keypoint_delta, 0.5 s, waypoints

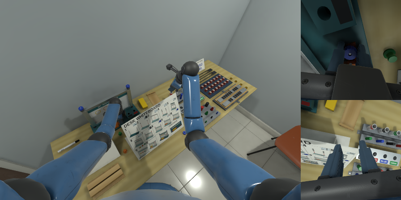R 136 570 553, -20 90 38, 52 -23 82, 33. L -226 880 495, -1 100 0, 12 0 -99, 26. Base. Head 0 52. Camera 918, 0 78 62, 100 0 0

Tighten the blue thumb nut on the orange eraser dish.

R500500500 L501499499491501484509501514 B500500500 E500500
